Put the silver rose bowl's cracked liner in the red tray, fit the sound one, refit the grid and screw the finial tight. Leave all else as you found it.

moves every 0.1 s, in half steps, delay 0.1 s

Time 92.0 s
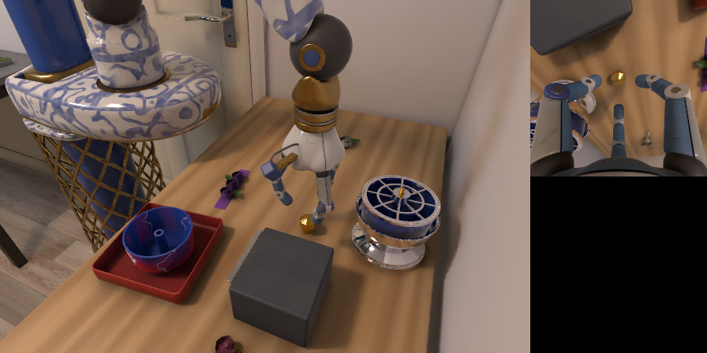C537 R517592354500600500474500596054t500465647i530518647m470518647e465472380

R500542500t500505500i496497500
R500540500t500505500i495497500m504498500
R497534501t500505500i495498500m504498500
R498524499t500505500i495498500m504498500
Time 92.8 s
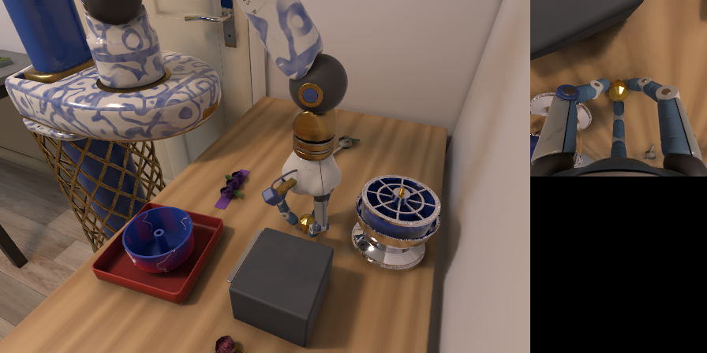C537 R517602354500600500474500596030t500478647i519511647m479512647e469478377

Rt500505500i495497500m504497500
Rt500503500i498499500m504498500
Rt500504498i495497497m505498498
Rt500512494i485491491m515492492
Rt500519490i476486485m523487486
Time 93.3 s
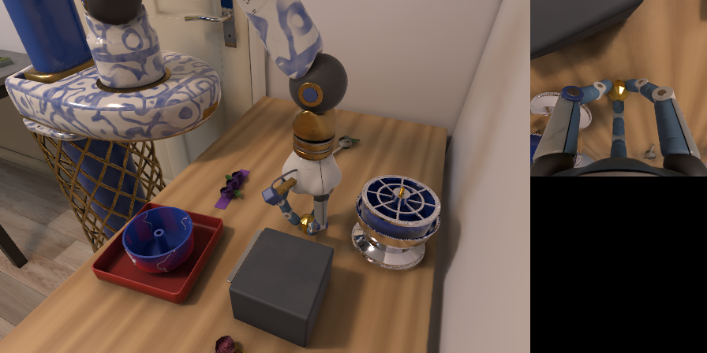C537 R517602354500600500474500596024t500481647i517510647m482511647e469478377

Rt500515493i481489489m518489489
R500496500
R500486500
R500474500
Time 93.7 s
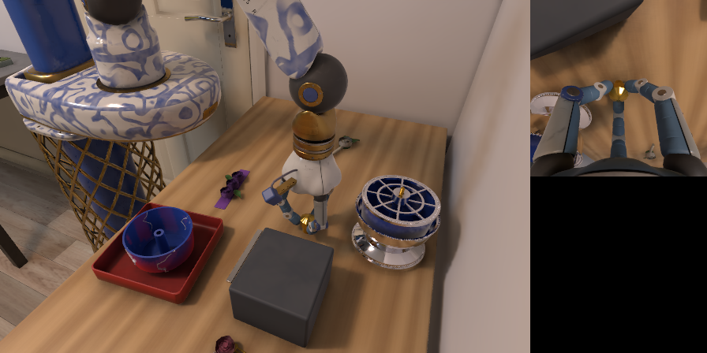C537 R517601354500600500474500596022t500482646i516509646m483510646e468477378

R500466500500498500500
R501462498500496500500e493478514
R509448497500490500500t500516492i479488488m520488488e492476516
R521434497500486500500t500518491i477486486m523487486
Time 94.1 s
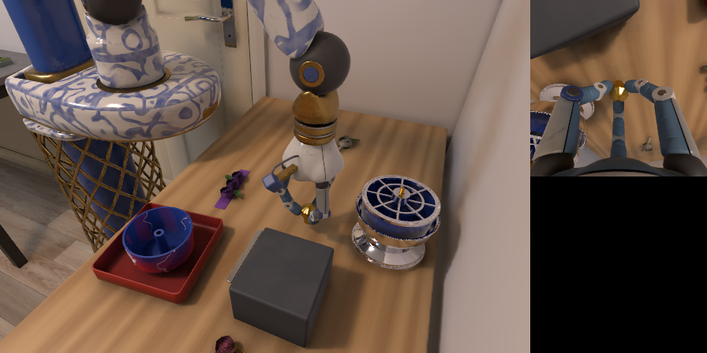C537 R518593354500600500470500595022t500482646i516509646m483510646e466473380

R534418492500482500500t500520489i474485483m525486484
R547408488500478500500
R557406487502476501500
R562410486500476500500i475485483
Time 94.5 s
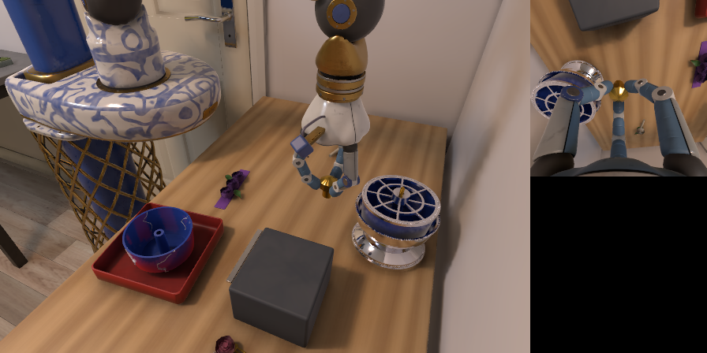C537 R528572352500600500454500589021t500482646i516509646m483510646e465469383

R569420483500476500500
R574430482500476500500
R576456483500478500500
R573482484500482500500
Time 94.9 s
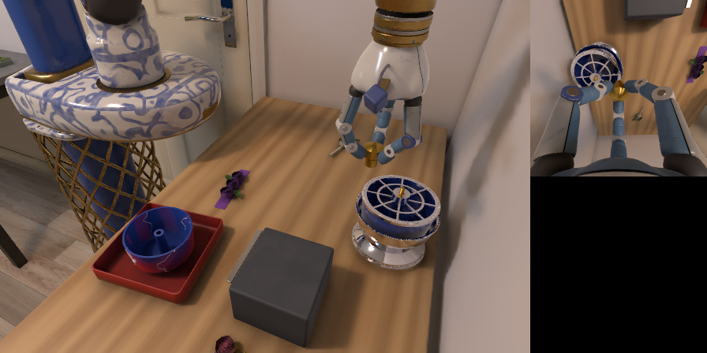C537 R541559348500600500442500581021t500482646i516509646m483510646e471475383

R554512488500486500500
R534528492498490499500
R518524495498494499500
R508512498
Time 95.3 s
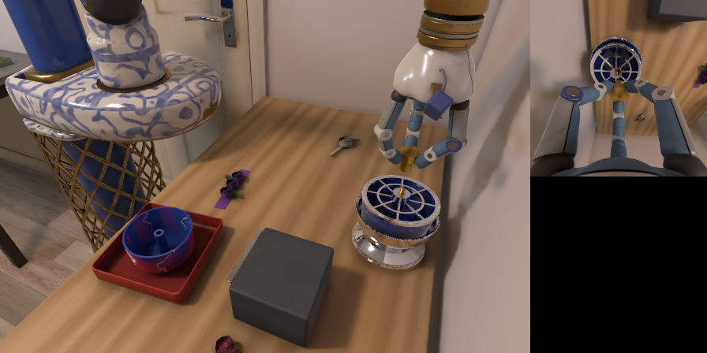C537 R550563346499600500435500576021t500482646i516509646m483510646e479484381

R503504499
hold
hold
R500500500
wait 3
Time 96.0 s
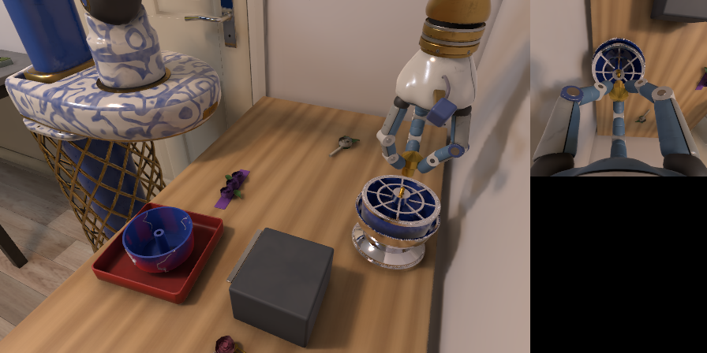C537 R550564346500600500435500576021t500482646i516509646m483510646e479484381

R498510499i475486483m525485483
R497520498
R497524498
R500520500
R500516500
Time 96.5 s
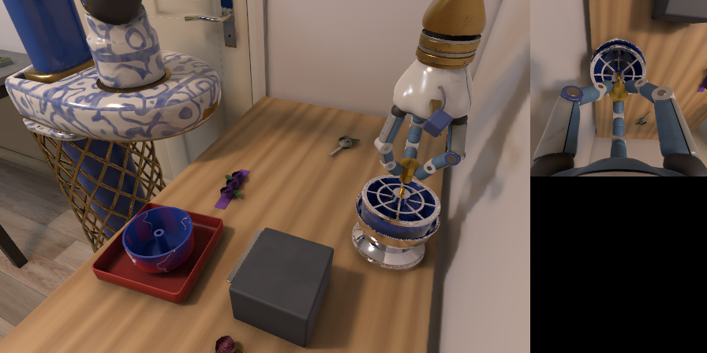C537 R550568346500600500435500576021t500482646i516509646m483510646e479486381

R500510500
R500508500
R500508500
R500508500
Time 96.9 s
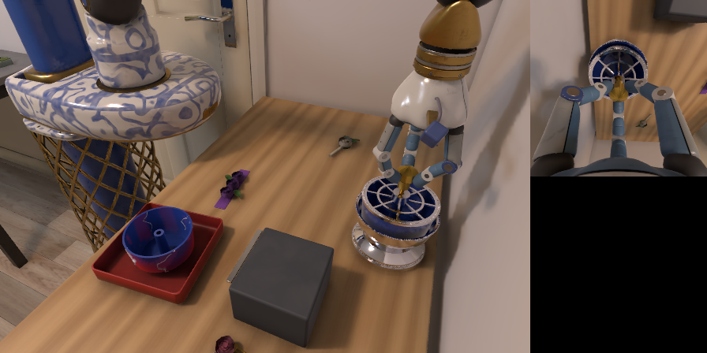C537 R550571346500600500435500576021t500482646i516509646m483510646e480487380

R500508500
hold
hold
hold
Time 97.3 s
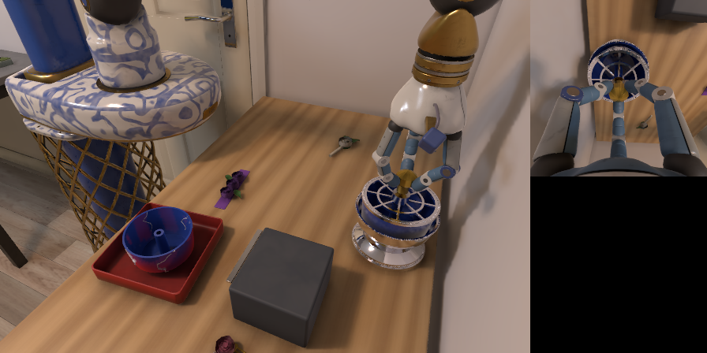C537 R550572346500600500435500576021t500482646i516509646m483510646e480487380

R498502499
R498504499500506500500
R500504500500544500500
R500504500500588500500
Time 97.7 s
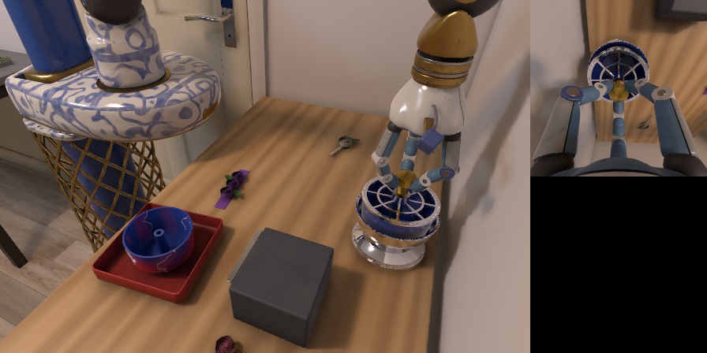C537 R550572346500600500445500584021t500482646i516509646m483510646e480487381

R497504501500610500500
R497504501499614502500
R500504500499614502500
R500504500499614502500
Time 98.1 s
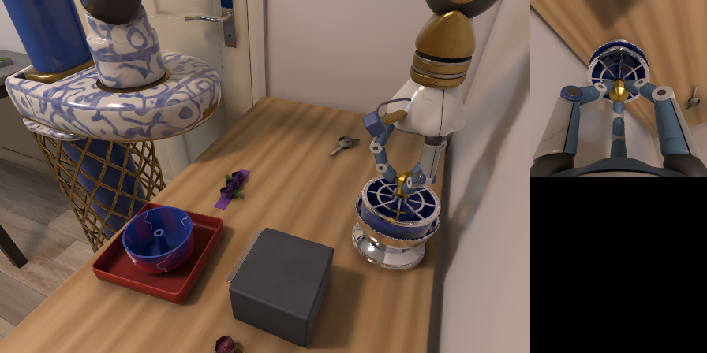C537 R550572346500600500521500598021t500482646i516509646m483510646e482485384

R498504499500616500500
R500504500500616500500
R500504500500614500500
R500504500501614503500
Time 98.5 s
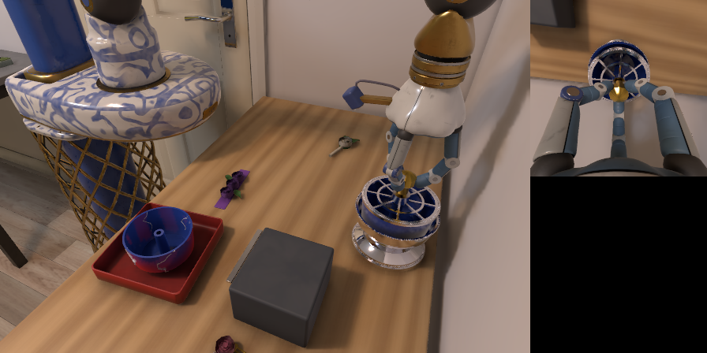C537 R550572346501600500586500551021t500482646i516509646m483510646e484484388

R498504499501616503500
R499504497499616502500
R499504497499616502500
R499504497500616500500
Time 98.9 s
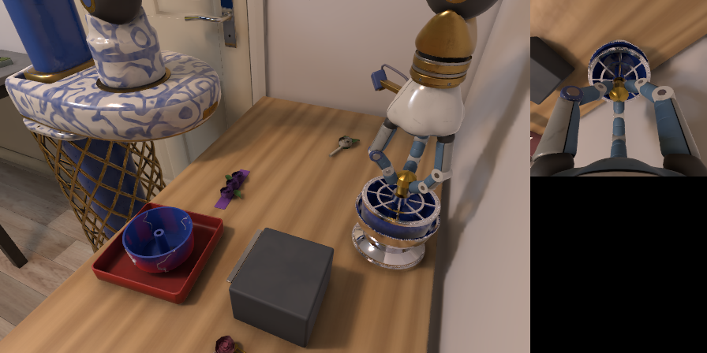C537 R550572347500600500596500472021t500482646i516509646m483510645e487485392

R499504497500616500500
R499504497499614502500
R499504497499614502500
R499504497499616502500
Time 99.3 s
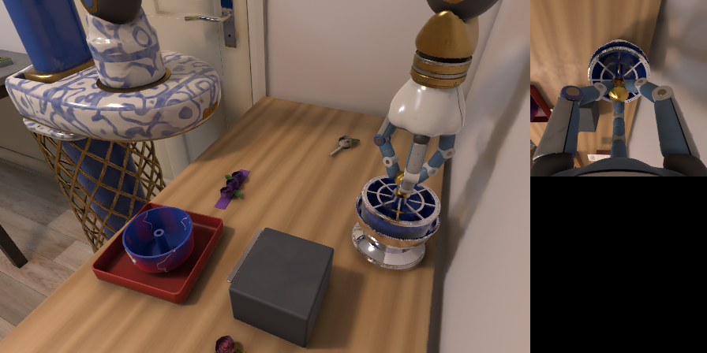C537 R550572347500600500545500411021t500482646i516508646m483510645e490485395

R498504496499616502500i474488484m523484484
R499504494499608502500
R498504496499570502500
R498502496500528500500
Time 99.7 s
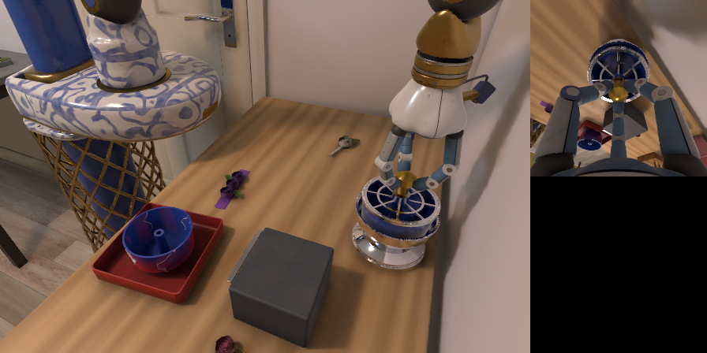C537 R550573347500600500477500403021t500482646i516509646m483509645e492486398

hold
hold
Rt500511495i486494493m513492493
R498498496499494502500t500501500i499500500m501500500
R498498496500456500500t500499500i501500500m499501500
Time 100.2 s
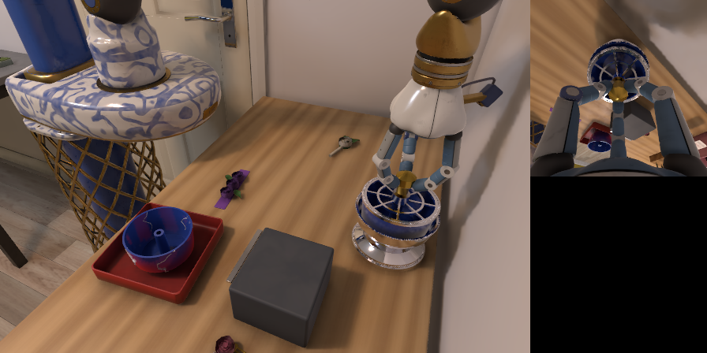C537 R550572347500600500475500403022t500481646i516508646m483509645e492486398

R498500499500416500500t500499500i501501500m499501500
R497500498500394500500t500499499i502501499m499501499
R498500499500390500500t500499499i502501500m498502500
R500500500501390498500t500497499i503501500
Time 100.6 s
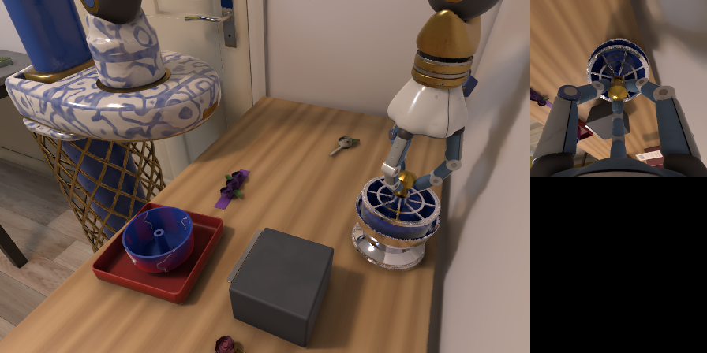C537 R550572346500600500534500406027t500477647i518510646m481510645e490485395

R500500500501392498500i503501500
R498500499500392500500i503501500
R499498502500390500500i502501500m499501500
R499498502500390500500i502501500m498501500
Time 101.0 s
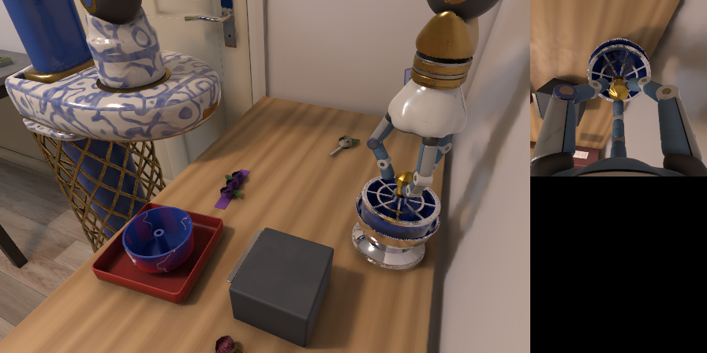C537 R550572346500600500594500467033t500475646i522512646m479511646e487484392

R500500500501392498500t500499501m498501501
R500500500503392499500
R500500500502392501500i500501501m499501501
R500500500500390500500
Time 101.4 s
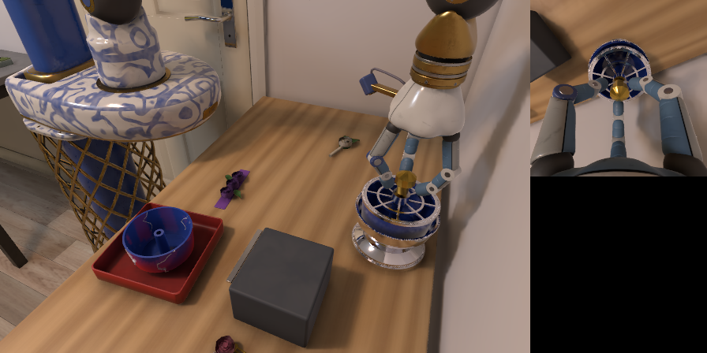C537 R550572346500600500594500534036t500474647i523512646m477513647e485485388

R502500501501390498500i500501500
R500500500501390498500
R499500502500390500500
R499500502500390500500
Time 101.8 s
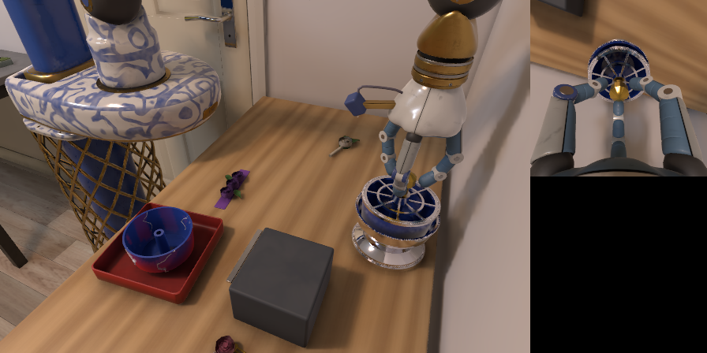C537 R550572346500600500532500595036t500474647i523513646m477513647e482486384

R500500500501392498500
R500500500501392498500
R500498500501398498500
R502498501500434500500
